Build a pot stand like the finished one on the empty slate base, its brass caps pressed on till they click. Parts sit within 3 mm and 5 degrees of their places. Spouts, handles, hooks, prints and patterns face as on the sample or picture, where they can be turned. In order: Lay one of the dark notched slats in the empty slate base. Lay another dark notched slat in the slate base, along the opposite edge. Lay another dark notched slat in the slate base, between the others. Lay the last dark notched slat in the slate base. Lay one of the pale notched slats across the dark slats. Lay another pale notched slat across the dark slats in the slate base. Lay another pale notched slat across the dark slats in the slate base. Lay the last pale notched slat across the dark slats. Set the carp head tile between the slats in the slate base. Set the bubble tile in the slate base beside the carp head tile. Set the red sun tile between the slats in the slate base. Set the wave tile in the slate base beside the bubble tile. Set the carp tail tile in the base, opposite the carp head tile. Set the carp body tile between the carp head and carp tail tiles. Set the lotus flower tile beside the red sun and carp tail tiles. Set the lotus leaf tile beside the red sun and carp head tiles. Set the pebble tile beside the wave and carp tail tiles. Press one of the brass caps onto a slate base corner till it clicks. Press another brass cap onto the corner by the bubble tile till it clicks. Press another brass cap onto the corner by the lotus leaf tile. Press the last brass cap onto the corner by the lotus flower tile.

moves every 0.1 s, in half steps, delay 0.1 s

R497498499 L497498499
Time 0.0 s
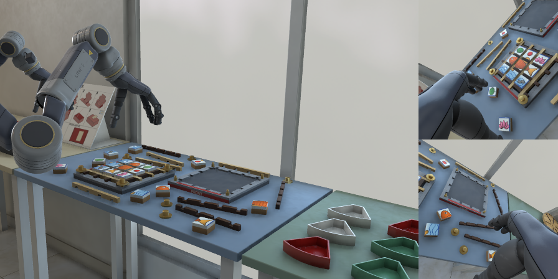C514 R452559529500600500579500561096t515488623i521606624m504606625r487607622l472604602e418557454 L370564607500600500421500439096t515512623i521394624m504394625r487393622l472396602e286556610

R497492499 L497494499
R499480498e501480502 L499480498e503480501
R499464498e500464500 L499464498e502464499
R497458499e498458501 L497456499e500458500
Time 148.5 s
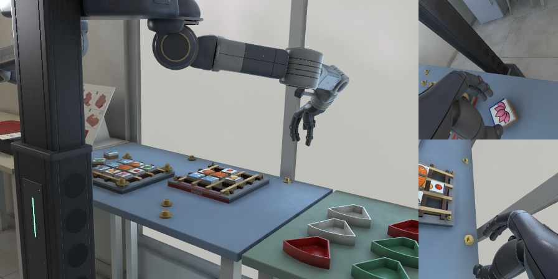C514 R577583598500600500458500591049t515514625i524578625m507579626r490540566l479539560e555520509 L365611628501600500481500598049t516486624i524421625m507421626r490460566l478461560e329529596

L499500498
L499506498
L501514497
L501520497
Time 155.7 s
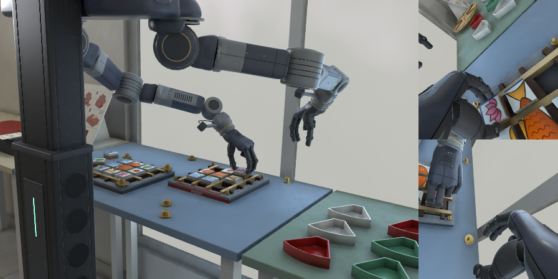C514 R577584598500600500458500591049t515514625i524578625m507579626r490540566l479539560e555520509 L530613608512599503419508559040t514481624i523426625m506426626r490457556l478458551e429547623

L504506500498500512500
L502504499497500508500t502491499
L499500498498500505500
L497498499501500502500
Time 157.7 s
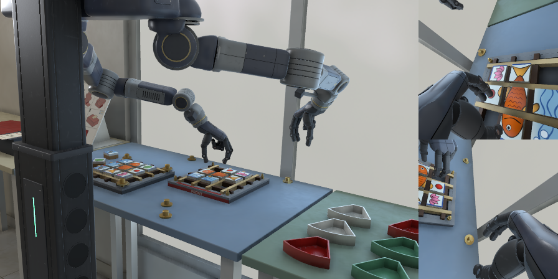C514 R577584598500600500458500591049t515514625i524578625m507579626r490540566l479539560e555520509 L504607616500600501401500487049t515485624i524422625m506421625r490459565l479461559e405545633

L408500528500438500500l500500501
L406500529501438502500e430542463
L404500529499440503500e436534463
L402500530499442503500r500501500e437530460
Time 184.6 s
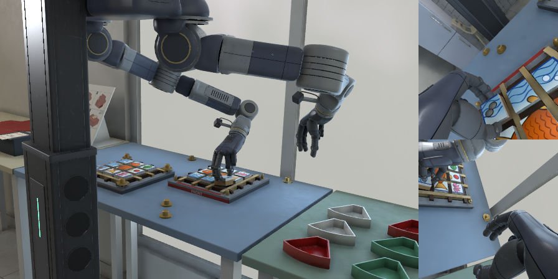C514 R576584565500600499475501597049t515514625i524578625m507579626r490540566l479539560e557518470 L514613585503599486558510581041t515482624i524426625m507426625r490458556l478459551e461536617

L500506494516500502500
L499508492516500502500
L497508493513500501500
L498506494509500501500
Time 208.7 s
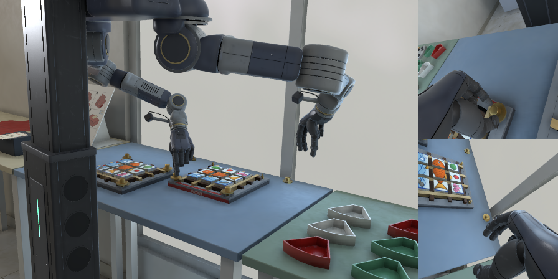C514 R575583565500600499475501597049t515514625i524578625m507579626r490540566l479539560e557518470 L474613599499600498476502597010t515471624i515436625m506455563r490457556l478459551e401534637

L500468522500486500500i500498500m500501504r500502506l501502505e484478504
L504476548500472500500m500501507r500501504e474486500
L507488577502458499500e465492494
L508496596502448499500m500499504r500500502l501500502e462496491
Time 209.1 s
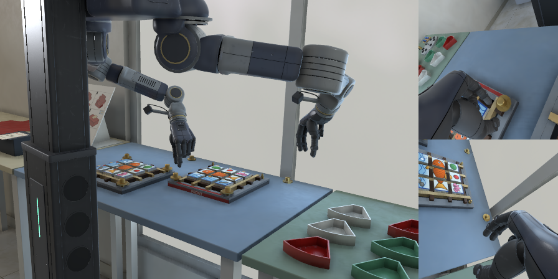C514 R575584565500600499475501597049t515514625i524578625m507579626r490540566l479539560e557518470 L475607607499600498460502592014t515474624i515433625m506457570r490460561l478461556e397530637

L508500602502444499500m500500502r500500502e468500491
L509500604502442499500m500500502r500500502l500500502e476500492
L510498606502440499500r500500502l500500502e483496496
L510500606503440501500m500500502r500500502
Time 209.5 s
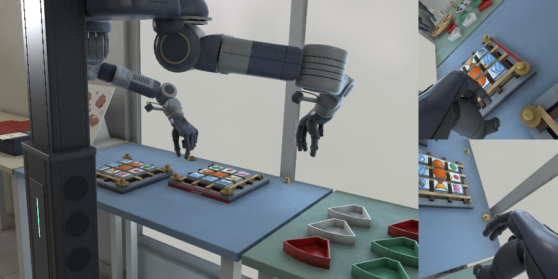C514 R575583565500600499475501597049t515514625i524578625m507579626r490540566l479539560e557518470 L477607630500600499425501566014t514474624i515433625m507457573r490460564l478461558e390530636

L510500606501440502500r500500502l501500502
L510500606500442500500
L511500603502442499500e513496506
L511500603502440499500e521488511
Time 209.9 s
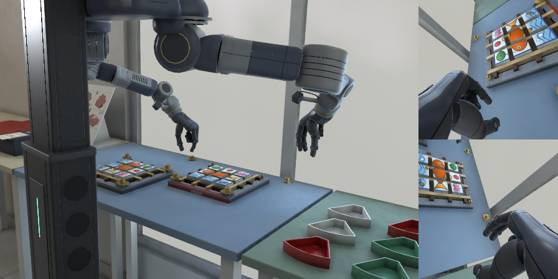C514 R575583565500600499475501597049t515514625i524578625m507579626r490540566l479539560e557518470 L480607657500600498402500520014t514474624i515433625m507457574r490460566l479461560e389529636

L510504601502442499500e529488512
L510512591502450499500
L508518574503458501500
L504522543503474501500
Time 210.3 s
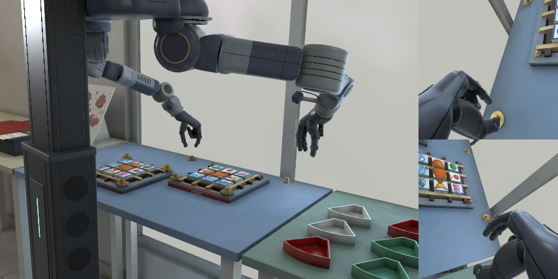C514 R575583565500600499475501597049t515514625i524578625m507579626r490540566l479539560e557518470 L482610678500600499402500481014t514474624i515433625m507457574r490460566l479461560e396528638

L500524517502488499500
L499516503500496500500
hold
hold
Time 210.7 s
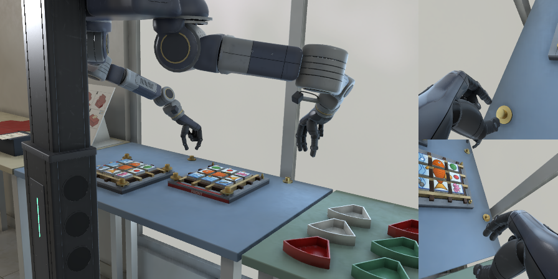C514 R575583565500600499475501597049t515514625i524578625m507579626r490540566l479539560e557518470 L482613681500600499403500475014t514474624i515433625m507457574r490460566l479461560e397530637

hold
hold
L499506498502502499500
L499514496
L499522496503500501500
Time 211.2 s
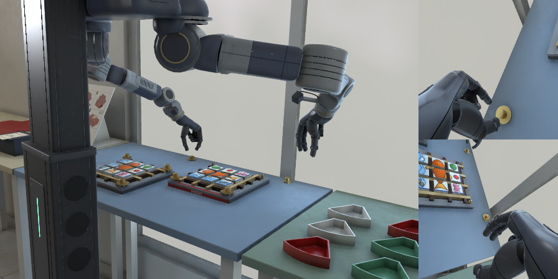C514 R575583565500600499475501597049t515514625i524578625m507579626r490540566l479539560e557518470 L483615680500600500403500476014t514474624i515433625m507457574r490460566l479461560e398532637

L499524498
L499524498
L499524498e514516497
L499518498e513512499
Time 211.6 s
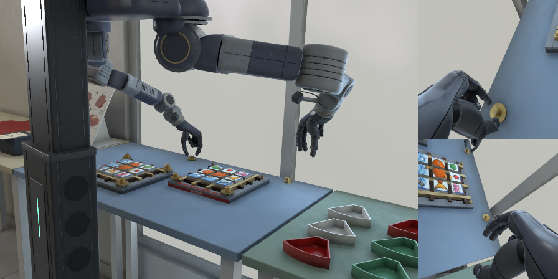C514 R575583565500600499475501597049t515514625i524578625m507579626r490540566l479539560e557518470 L483621680500600500403500476014t514474624i515433625m507457574r490460566l479461560e400535636

L499510498e508510499
L497504499e506506500
hold
hold
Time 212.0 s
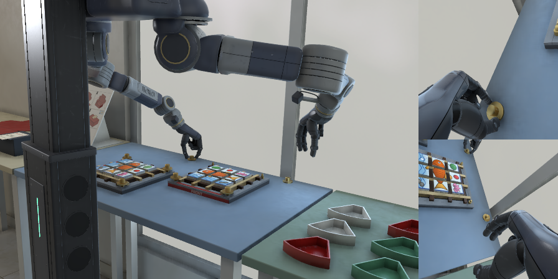C514 R575583565500600499475501597049t515514625i524578625m507579626r490540566l479539560e557518470 L482622680500600500403500476014t514474624i515433625m507457574r490460566l479461560e400536636

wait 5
Lt500494500i500505500
hold
Li500505500
Lt501495500i501505500
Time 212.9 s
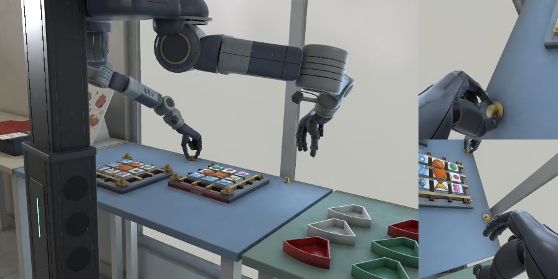C514 R575583565500600499475501597049t515514625i524578625m507579626r490540566l479539560e557518470 L482622680500600501403500476007t515469625i515437626m507457574r490460566l479461560e400536636

Lt501497499i501503499
Lt501492498i501507498m500500498r500500498l500500498
Lt501488496i502512496m500500497r500500497l500500497
Lt501488496i502512496m500500497l501500497
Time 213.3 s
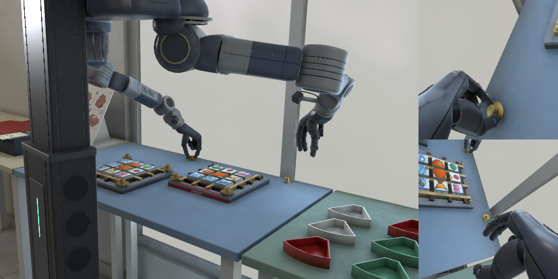C514 R575583565500600499475501597049t515514625i524578625m507579626r490540566l479539560e557518470 L482622680500600501403500476005t515468624i516439625m507456573r490460565l479461559e400536636

L497494499t501487496i502512496m500500497r500500497l501499497
L497486497m500500497r500500497
L499470496500502500500t501489497i501510497m500500497l500500498
L502454495t500493498i500506498m500500497r500500497l500500498
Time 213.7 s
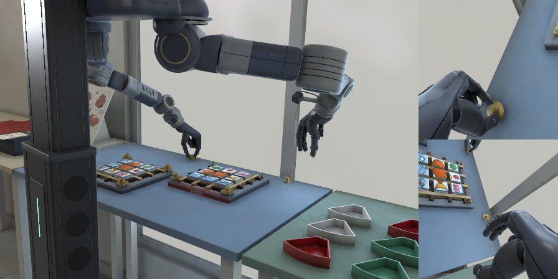C514 R575583566500600499475501597049t515514625i524578625m507579626r490540566l479539560e557518470 L482619680500600500403500477004t515467624i516440625m507456569r490460561l479460555e399534637

L509444484500512500500t500494499i500505499m500500497l500500498
L517446466500526500500t501493498m500500497r500499498l500499498e498474507
L527456449499540498500t501492498i501507498e509482507
L538470433497552499500t501491497i502509497m500499498r500499499l500499499e526502505
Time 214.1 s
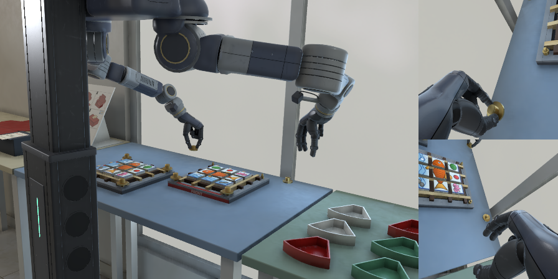C514 R575583565500600499475501597049t515514625i524578625m507579626r490540566l479539560e557518470 L485609675500600501400500490005t515467624i515439626m507456566r490459559l479460553e397529638

L545484422498558501500t501490497i502511497m500499498r500499498l500499499e537514502
L544494420500560500500t501488496i502511496e548516502
L544500420500562500500t501487496i501512496m500500498l500499499e556516500
L544502420500562500500r499499499e566514500
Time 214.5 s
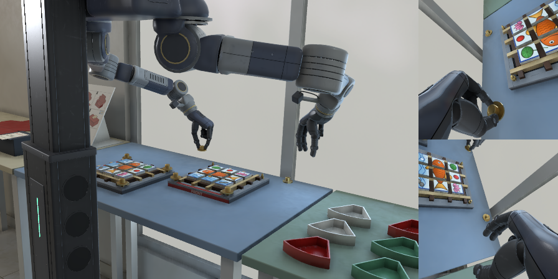C514 R575583565500600499475501597049t515514625i524578625m507579626r490540566l479539560e557518470 L496606656500600500409500540005t515467624i516440625m507455563r490458557l478459552e407531639

L540504426500556500500t501491498i501508498e566510498
L533512437500546500500t501494499i501504499m500500501e562510495
L524516456497532499500i501505499m500500502r500500501l501501501e551512493
L511520479497518499500
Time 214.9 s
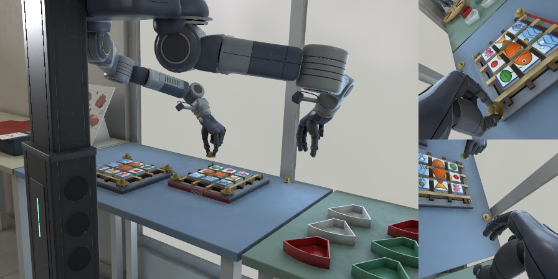C514 R576584565500600499475501597049t515514625i524578625m507579626r490540566l479539560e557518470 L504609643500600500429500570005t515467625i516439626m507455564r490457556l478458551e420533638

L501516491500506500500m500500502r500500502
hold
hold
hold
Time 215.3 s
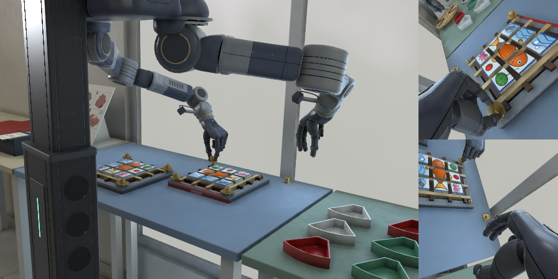C514 R575583565500600499475501597049t515514625i524578625m507579626r490540566l479539560e557518470 L504611642500600500431500572005t515467625i516439626m507455565r490458558l479459552e421534637

hold
L501500502497500499500
L501502504495500498500
L501504502495500498500
L501504502496500500500
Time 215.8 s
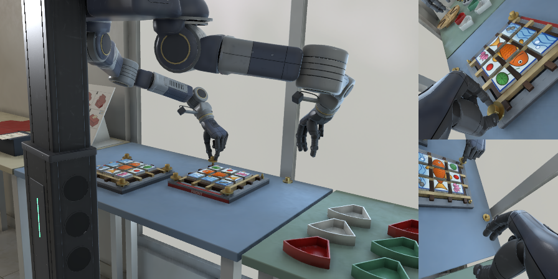C514 R575583565500600499475501597049t515514625i524578625m507579626r490540566l479539560e557518470 L505612642501600497431502572005t515467625i516439626m507455565r490458558l479459552e422535637

L500504500
L499504498
L497504499
L497504499
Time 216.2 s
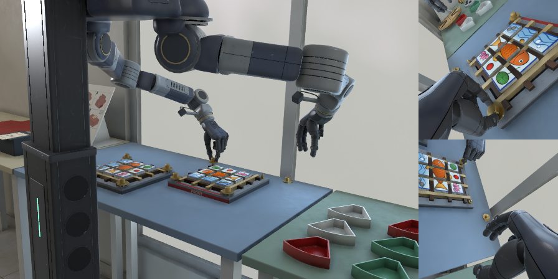C514 R575583565500600499475501597049t515514625i524578625m507579626r490540566l479539560e557518470 L505613642501600495431504572005t515467625i516439626m507455565r490458558l479459552e424537636

L497504499
L497504499
hold
hold
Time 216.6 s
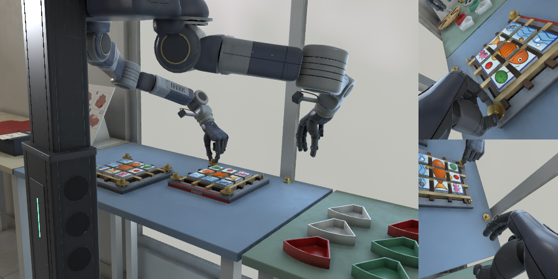C514 R575583565500600499475501597049t515514625i524578625m507579626r490540566l479539560e557518470 L505614642501600495431504572005t515467625i516439626m507455565r490458558l479459552e424537636

hold
L497502499
L497508499
L499512498
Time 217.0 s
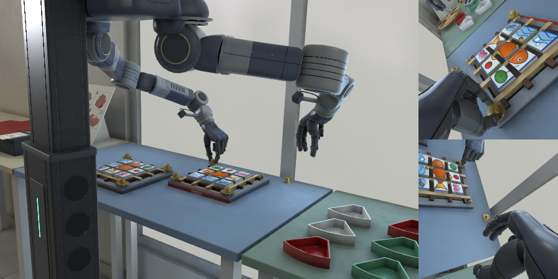C514 R575583565500600499475501597049t515514625i524578625m507579626r490540566l479539560e557518470 L505615642501600495431504572005t515467625i516439626m507455565r490458558l479459552e424538635

L497516499t500493498i501507498l500500501
L497522499t500491497i501508497m500500499r500500499l500499500
L497526499t500490497i501509497
L497532499t500488497i501510497m500500498r500500498l500500499
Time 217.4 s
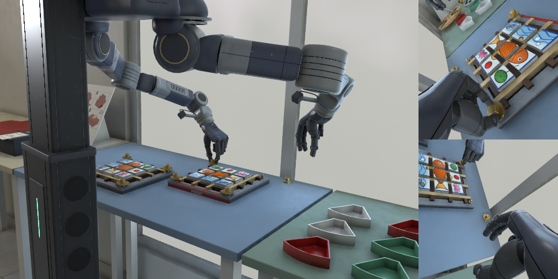C514 R575583565500600500475501597049t515514625i524578625m507579626r490540566l479539560e557518470 L505615642502600495431505572005t516468625i516440625m507455565r490458558l478459553e425538635

L497534499t501487496i502511496l500500499
L496536500t501486496i502512497r500499498
L496538500
L496538500
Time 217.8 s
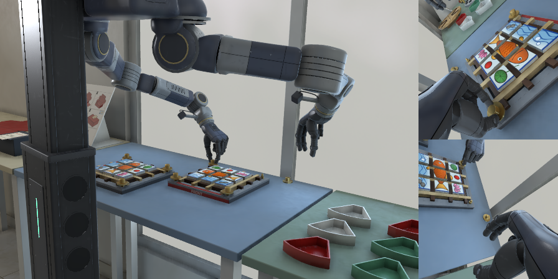C514 R575583565500600500475500597049t515514625i524578625m507579626r490540566l479539560e557518471 L505615642502600495430505572006t516469624i516440625m507455563r490457556l478458551e426539635

Li501511496
hold
hold
hold
L499510503
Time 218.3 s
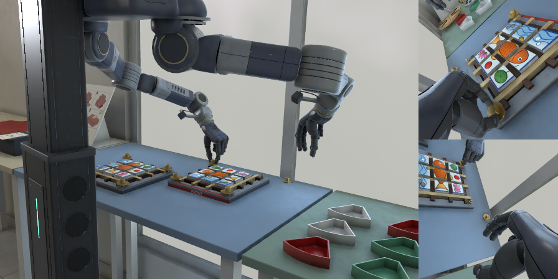C514 R575583565500600500475500597049t515514625i524578625m507579626r490540566l479539560e557518471 L505615642502600495431505572006t516469624i516441625m507455563r490457556l478458551e426539635

L496514500
L497508499
L495502498
L495500498
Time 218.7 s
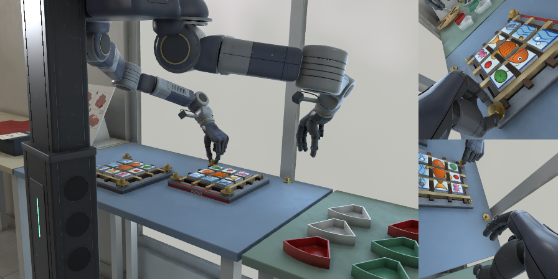C514 R575584565500600499475501597049t515514625i524578625m507579626r490540566l479539560e557518471 L505615642501600495431504572005t516468624i516441625m507455563r490457556l478458551e425539635

hold
hold
L497498499t500490497i501508498m499499499l500500499
L497494499t500491498i501507498
Lt501494499i501505499m500500501r500500501l501500500
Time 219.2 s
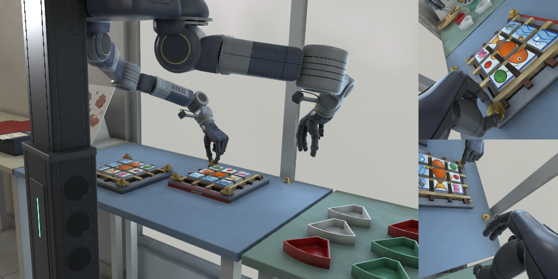C514 R576583565500600499475501597049t515514625i524578625m507579626r490540566l479539560e557518470 L505615642501600496431504572005t515468624i516440625m506455563r490457556l478458551e424538635

L499494498i501506498r500501502l501500502
Lt501493498i501508498
Lt500494498i501507498m500500501
Lt500492498i501508498
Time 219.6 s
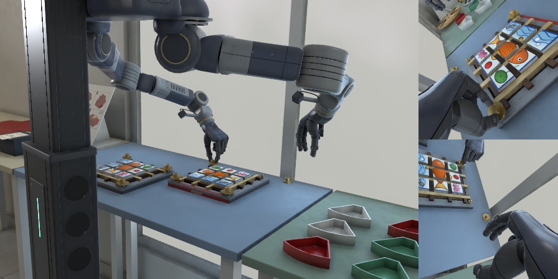C514 R575583565500600499475501597049t515514625i524578625m507579626r490540566l479539560e557518470 L505615642501600496431504572005t516468625i516440625m507455564r490458558l478458552e424538635

Lt501491497i502509497r500500499l500500499
Ri500501500 Lt501490497i502510497m500500499
Rt500498500i499504501m499495498 Lr500499498
Rt500490501i497513502m498479487 Lt501489497i501511496
Rt500480500i495520500m499467468
Rt500478498i493519498m500473459
Rt500484497i494513497m501487468
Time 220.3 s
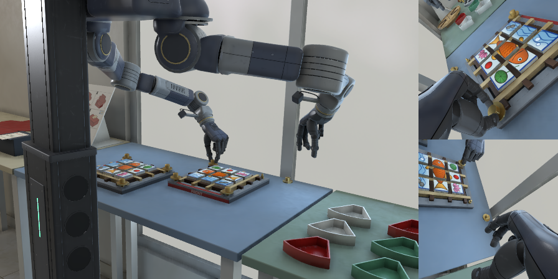C514 R575583565500600499475501597056t515504626i521592627m505556610r490540566l479539560e557518470 L505615642501600495431504572005t516467624i516440625m507455563r490457556l478458551e424538635

Rm501499483
Rm501499492
hold
Rt500508501i500496501m500499497 Lt501492498i501508498
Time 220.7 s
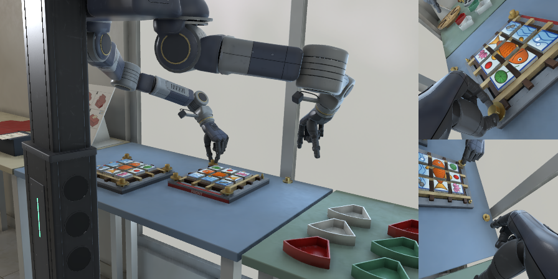C514 R575583565500600499475501597071t515488623i515605624m506544577r490540566l479539560e557518470 L505615642501600495431504572005t516467624i516441625m507455563r490457556l478458551e424538635

R498502505t500511501i500488501m500500499 L497498499t500497499i500503499
R496506512t500515501i500488501 Lt500501500i500499500
R495508521500502500500t500513500i500488500 Lt500502500i500498500
R496512527t500512500i500488500 L497496499t500503500i500497500
